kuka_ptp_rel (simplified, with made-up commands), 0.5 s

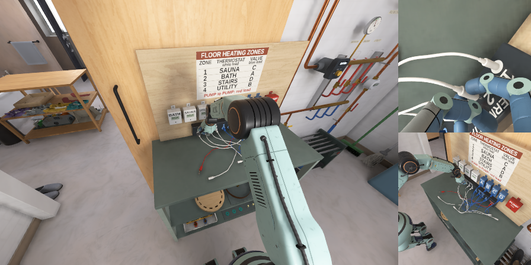R joints 5 42 75 6 33 -9, 679 -47 80, 36 2 -93, 93 0 36, 18, tips 0 28 102, 12 3 133, -12 0 133. Torso joints 277. Base. Camera 53 186 685, 72 -21 -66, -29 -96 0

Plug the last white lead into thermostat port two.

PTP_REL {A1 -0.23, A2 3.29, A3 -0.74, A4 -0.17, A5 -2.47, A6 0.67}
GRIP(3.6)
